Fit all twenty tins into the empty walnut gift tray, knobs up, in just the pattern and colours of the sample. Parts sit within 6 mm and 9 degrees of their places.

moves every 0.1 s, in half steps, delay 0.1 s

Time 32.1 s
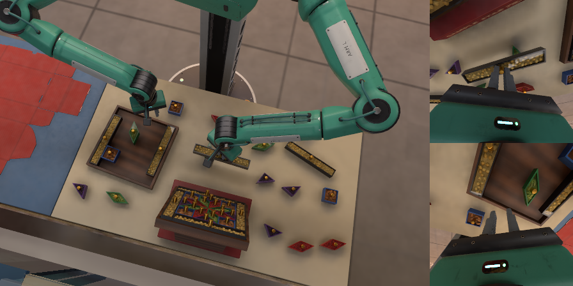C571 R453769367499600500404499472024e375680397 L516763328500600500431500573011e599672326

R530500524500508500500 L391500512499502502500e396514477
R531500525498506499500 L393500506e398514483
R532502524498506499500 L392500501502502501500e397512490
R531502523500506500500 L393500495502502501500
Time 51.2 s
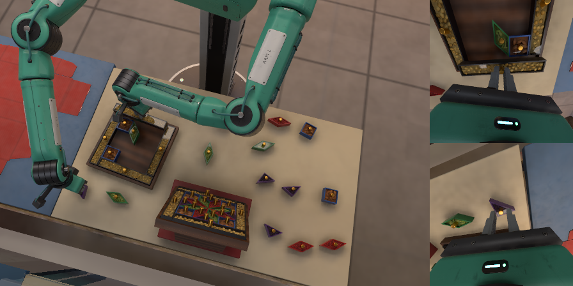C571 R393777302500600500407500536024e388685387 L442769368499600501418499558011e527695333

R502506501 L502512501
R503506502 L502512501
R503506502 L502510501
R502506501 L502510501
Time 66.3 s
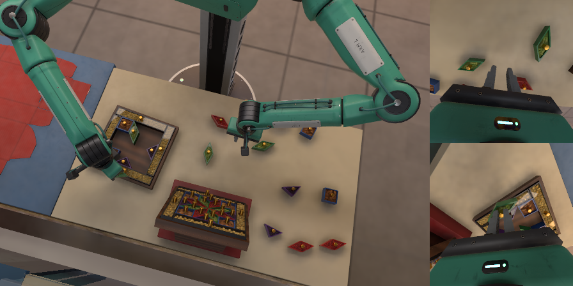C571 R425763315500600500428500569011e382677389 L536769341499600500405499532024e620673337

R499502542503488499500 L564500417501516498500
R497502541502488501500 L554500411500516500500e522476514
R499502542500488500500 L547500406500514500500e511478505
R499500542500488500500 L538500403498514499500e498488496
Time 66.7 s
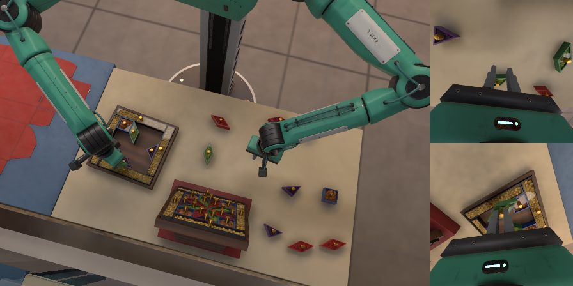C571 R425763323500600501422499562011e377676394 L551769323500600500410500543024e629667343

R498500544500488500500 L532500401498514499500e489496491
R499500542500488500500 L524500401500512500500e479496481
R499504542502488501500 L519500398500512500500e470500476
R500504536501490498500 L513500396498512499500e462502470
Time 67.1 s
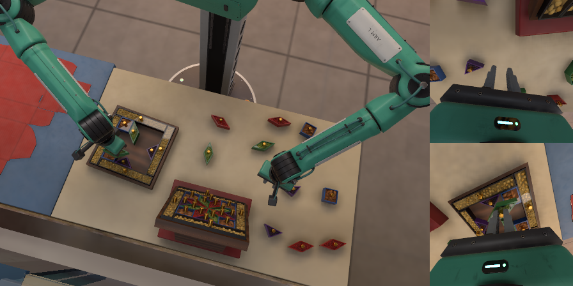C571 R425763333500600500416499555011e371675399 L558769301500600501415499552024e627665341

R500504533501492498500 L510500397498510499500
R499508531500492500500 L505502398497510501500
R498508525500492500500 L502506406497510501500
R498512521500494500500 L502518427498506499500
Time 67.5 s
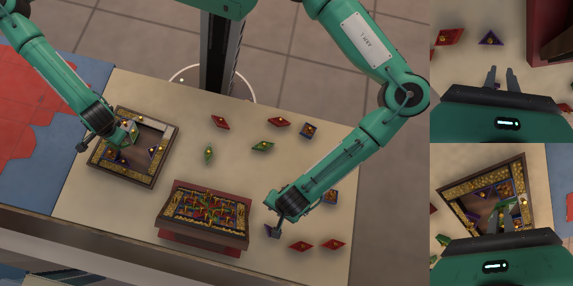C571 R425764339500600501412499548011e368674403 L560769278500600500419499559024e618667335

R500512514 L501526451500504500500
L499520476
hold
R501500503
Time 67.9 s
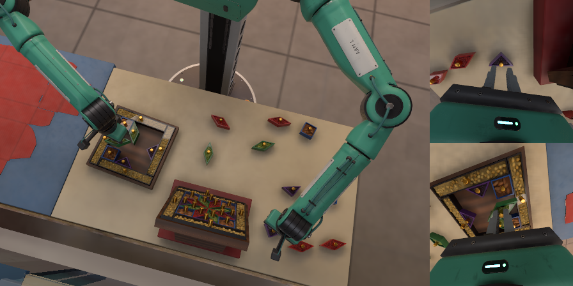C571 R424766342500600501411499546011e368675404 L561773266499600501422499562024e609672330

L501498503498500499500
R501504503500498500500 L499502502
R501514503 L500512500
R501522503500498500500 L500520500
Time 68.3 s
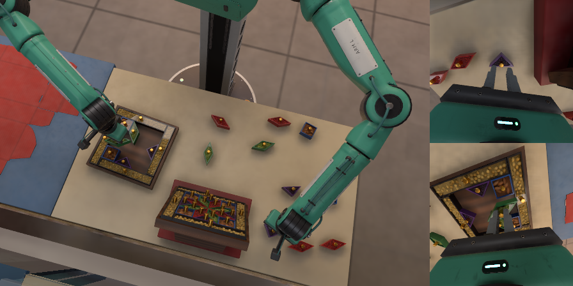C571 R425766342500600501411499546011e368675404 L560773266500600500422500562024e609672330

R501520503500498500500 L498522499
R501516503 L500522500e486506496
R501518503 L501518503
R499520502 L501514503
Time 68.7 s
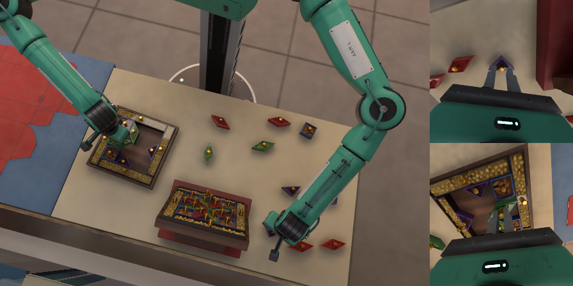C571 R425770343500600501410499545011e369677404 L560778265500600500422500562024e607674330

R498524503500498500500 L499510502
R497524501
R497522501500498500500
R499520502
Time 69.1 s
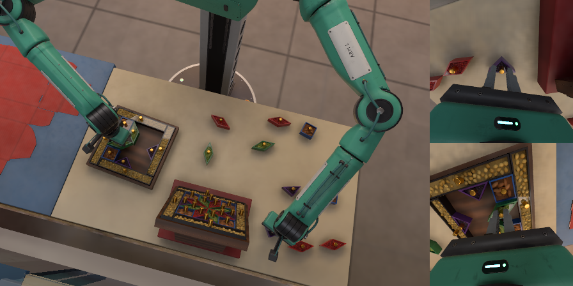C571 R424775342500600501410499544011e370680403 L560780265500600500422500562024e606675330

hold
R501504503
hold
hold
hold
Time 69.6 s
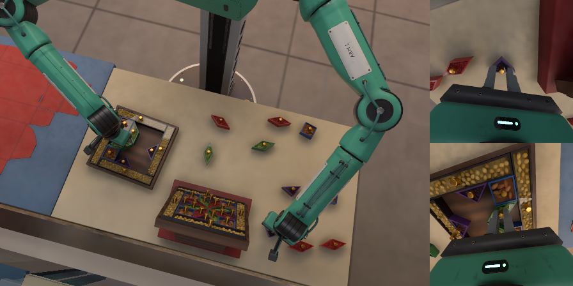C571 R424778343500600502410499543011e370681403 L560780265500600500422500562024e606675330

hold
L499500504
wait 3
R499502502500500500513 L499500502500500500476
hold
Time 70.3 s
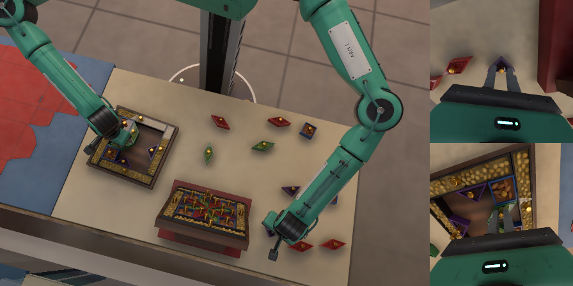C571 R424778343500600502410499543011e370681403 L560780265500600500422500562024e606675330

hold
hold
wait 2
R501490503 L501474503
R501480503 L500446507
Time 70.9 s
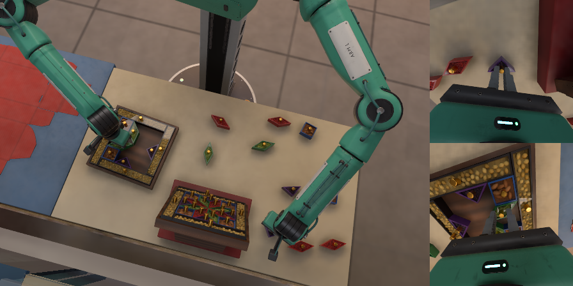C571 R424778342500600502410499543024e370681403 L560780265500600500422500562011e606675330

R499472502 L497428527
R498470503 L496430553
R498464503 L492450578e552460527
R496460502 L487478597500498500500e544470524
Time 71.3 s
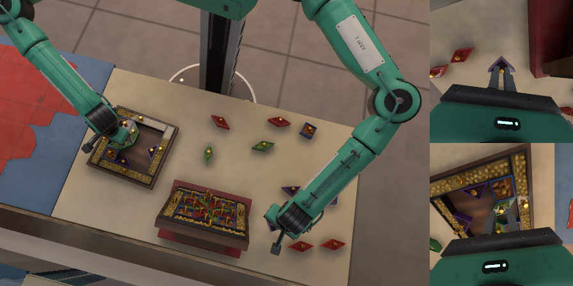C571 R424772343500600502410499543024e369678404 L560766271500600499422500562011e615667333

R495458504e488472504 L481494605e538486525
R491456506 L479500606503498499500e534498525
R485454509 L476502606e526494519
R480458513 L472504604500498500500
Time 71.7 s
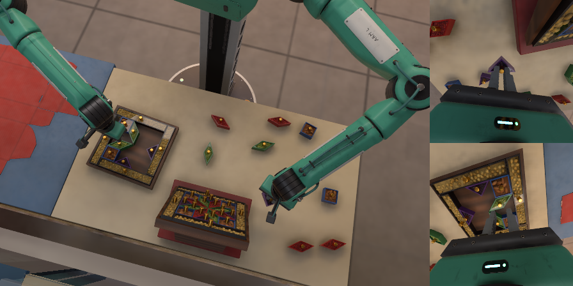C571 R423762343500600501410499543024e366672405 L556763292500600499421500561011e624663339

R474462514 L464502603500498500500
R466468516 L460502601
R462478521 L455502597500498500500
R460486521 L448502593500496500500
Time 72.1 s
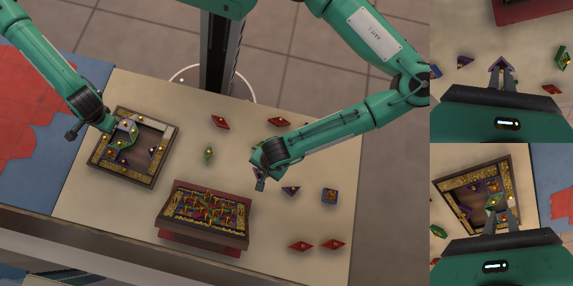C571 R418754346500600501410499543024e362667411 L549763315500600500420500560011e627664341

R456494524 L441502590e464512474
R454500522 L436502587502498501500e454512468
R454502522498500499500 L430502581
R456502524 L425502575500498500500
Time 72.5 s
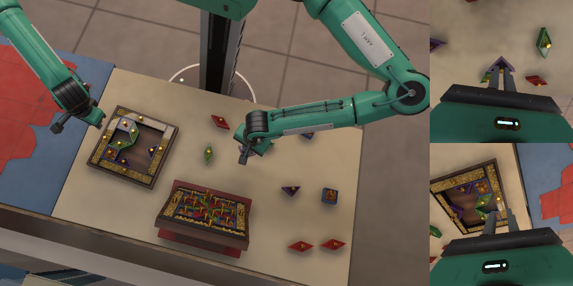C571 R408752350500600501410499543024e357665419 L537763334500600500419500558011e620667336

R456502524499500502500 L419502569500496500500
R456502524 L413502563
R456502524 L409502555e398526462
R456502524 L404502547502498501500
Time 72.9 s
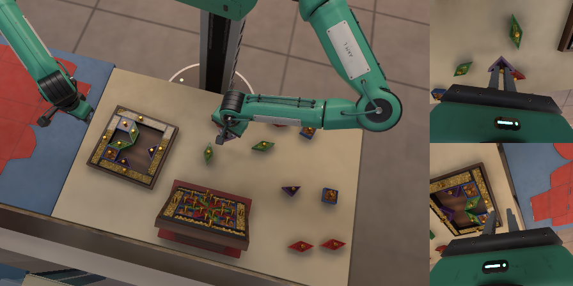C571 R400752355500600500410500543024e353665428 L521763348500600500417500557011e603675328

R456500524 L403500539
R457500525 L400500535499498502500
R459500523 L399500527499498502500e391520488
R457502522 L398502521e391516495
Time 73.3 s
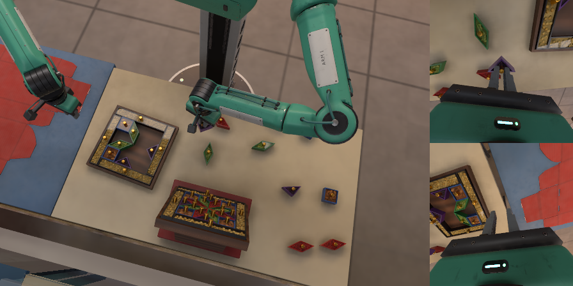C571 R390752359500600501410500543024e350664436 L500763357500600500417500556011e579681322

R456502524 L396500513500498500500e396514501
R459500523498500499500 L396502508e400512506
R460500521 L397502504499498502500e404510511
R461500520 L396500501e408508516
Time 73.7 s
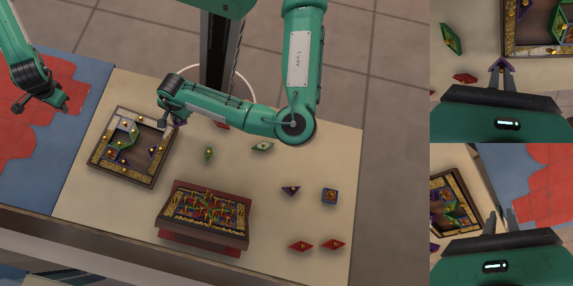C571 R379752365500600500410500543024e348663444 L474764361500600500416500554011e555684322

R466500519 L398500498501498503500e413508519
R473500516 L403504494e418506523
R480500513 L423512493499498502500
R483500511 L447516494
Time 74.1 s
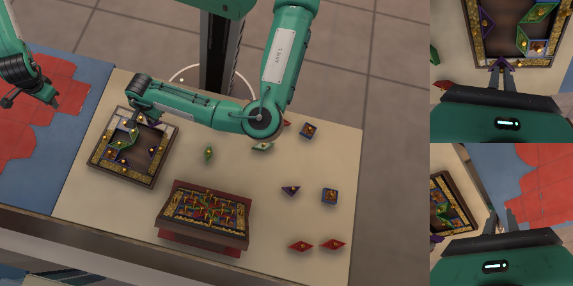C571 R371752369501600500410501543024e347662451 L451764361500600501415500553011e535686327

R493500507 L475512498
L496504499
hold
R502500501
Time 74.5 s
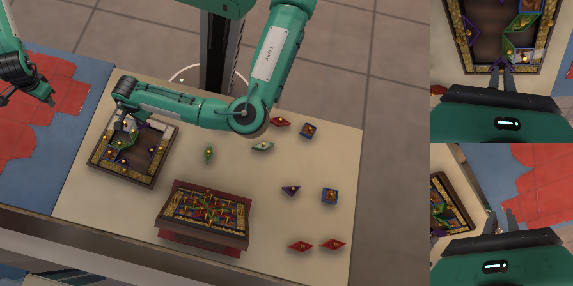C571 R369752370501600500410501543024e347662452 L444766360500600500415500552011e529688329

hold
hold
L503502499
hold
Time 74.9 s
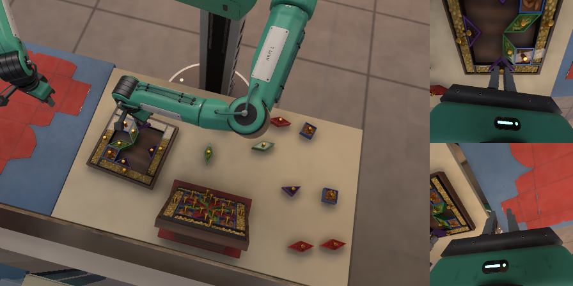C571 R368752370500600500410500543024e347662452 L444766360499600500415500552011e529688329

L504502501
hold
hold
hold
L503512502
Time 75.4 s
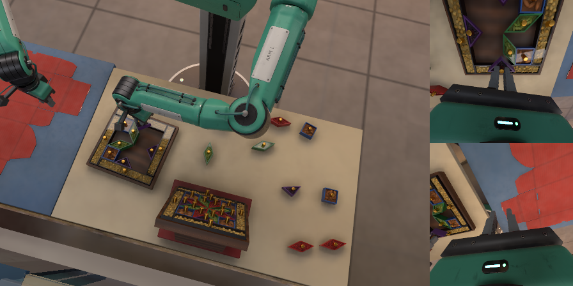C571 R368752370500600500410500543024e347662452 L444766360499600500415500552011e529688329

L503524502
L503530502
L502532501
L499530504
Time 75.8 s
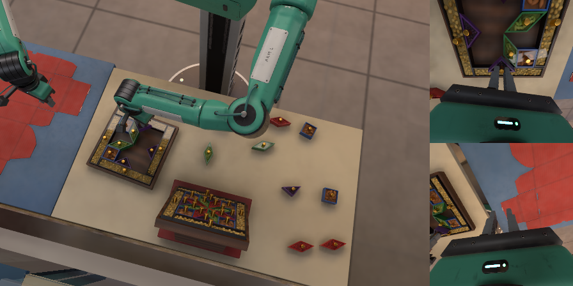C571 R368752370500600500410500543024e347662452 L444770360500600500415500552011e529690330

L497528505
L498526506
L499520504
hold
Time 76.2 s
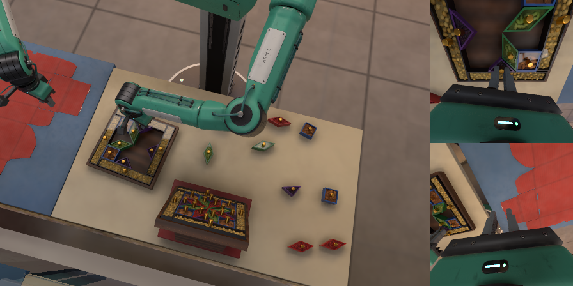C571 R368752370500600500410500543024e347662452 L443777361500600500415500552011e528694332

L502504501
hold
hold
L502500501
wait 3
L502502501500500500513
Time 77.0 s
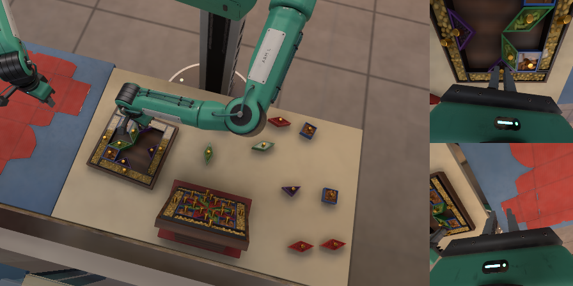C571 R368752370500600500410500543024e347662452 L443777361499600500415500552011e528695333

hold
hold
hold
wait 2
L508476498499500502500
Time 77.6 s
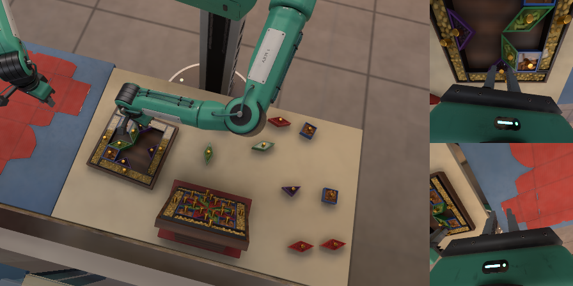C571 R368752370500600500410500543024e347662452 L443777361500600500415500552024e528695333

L520456494499502502500
L551460481500504500500
L583478468500508500500e575472466
L598490459500510500500e591474467
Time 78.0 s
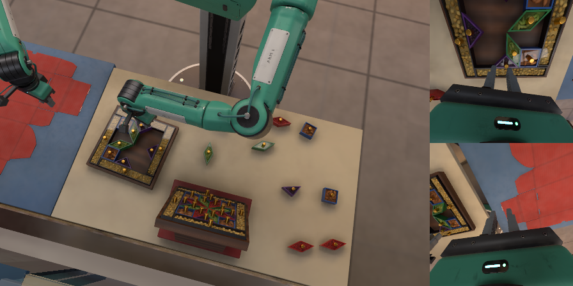C571 R368752370500600500410501543024e347662452 L448771359499600500416499554024e534691329

L602498457500512500500e597478473
L601502459500512500500e598476478
R502500501 L601502459501510498500
L604502458501510498500
